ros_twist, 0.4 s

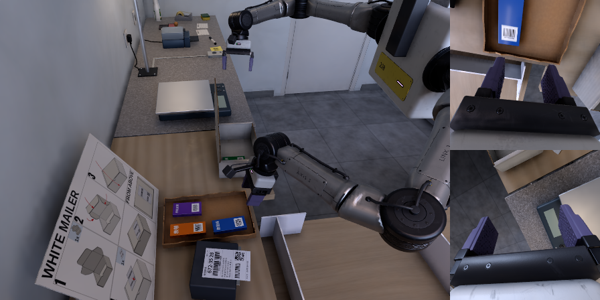R 558 -266 252, 6 42 -91, 99 -14 0, 94. L 535 272 106, 26 4 -97, 14 -99 0, 57. Camera 615 823 741, -1 -76 -65, -100 1 0

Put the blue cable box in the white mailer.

right_twist: {linear: {x: 0.000, y: 0.000, z: 0.000}, angular: {x: 0.00, y: 0.00, z: 0.00}}
right_gripper: {position: 0.094}
left_twist: {linear: {x: 0.013, y: 0.066, z: -0.011}, angular: {x: -0.01, y: 0.00, z: 0.06}}
left_gripper: {position: 0.057}
